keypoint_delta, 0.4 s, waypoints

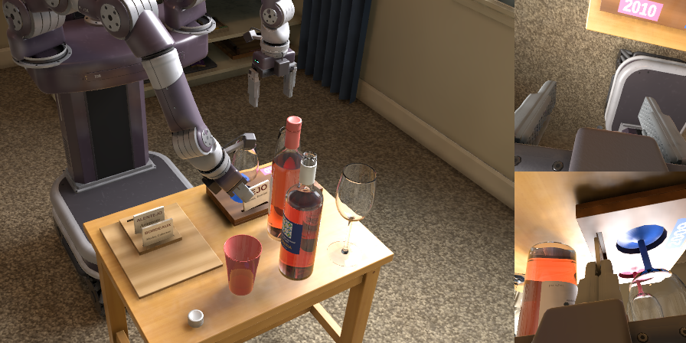R 14 852 1043, 49 82 29, -52 1 85, 4. L 72 758 1325, 0 100 0, -84 0 -54, 94. Base. Camera 1416, 3 60 80, 100 -5 0

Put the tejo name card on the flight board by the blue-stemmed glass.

R497504504498500503503500496 L500500500500500500500500500 B500500500
